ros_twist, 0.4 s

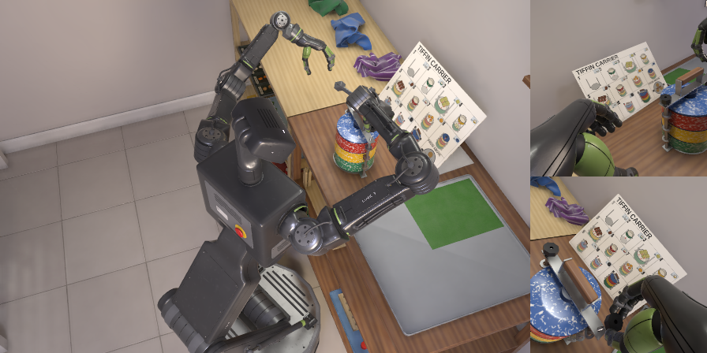R 498 -47 1084, -1 -1 -100, 100 -3 -1, 20, tips 15 29 124, 24 64 126, 6 64 125, -11 43 56, -22 42 51. L 587 279 1069, -14 -44 -89, -77 62 -18, 60, tips 15 -9 125, 21 -85 125, 4 -84 125, -12 -85 122, -27 -87 109. Base. Camera -470 -662 2286, 38 47 -80, 74 -67 -4

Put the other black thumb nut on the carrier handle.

right_twist: {linear: {x: -0.001, y: -0.001, z: -0.026}, angular: {x: 0.03, y: -0.01, z: 0.00}}
right_gripper: {position: 0.005}
right_thumb: {thumb_x: 0.000, thumb_y: 0.000, thumb_z: 0.000}
right_index: {index_x: 0.000, index_y: 0.000, index_z: 0.000}
right_middle: {middle_x: 0.000, middle_y: 0.000, middle_z: 0.000}
right_ring: {ring_x: 0.000, ring_y: 0.000, ring_z: 0.000}
right_little: {little_x: 0.000, little_y: 0.000, little_z: 0.000}
left_twist: {linear: {x: 0.000, y: 0.001, z: 0.000}, angular: {x: 0.00, y: 0.00, z: 0.00}}
left_gripper: {position: 0.060}
left_thumb: {thumb_x: 0.000, thumb_y: 0.000, thumb_z: 0.000}
left_index: {index_x: 0.000, index_y: 0.000, index_z: 0.000}
left_middle: {middle_x: 0.000, middle_y: 0.000, middle_z: 0.000}
left_ring: {ring_x: 0.000, ring_y: 0.000, ring_z: 0.000}
left_little: {little_x: 0.000, little_y: 0.000, little_z: 0.000}
cmd_vel: {linear: {x: 0.000, y: 0.000}, angular: {z: 0.000}}
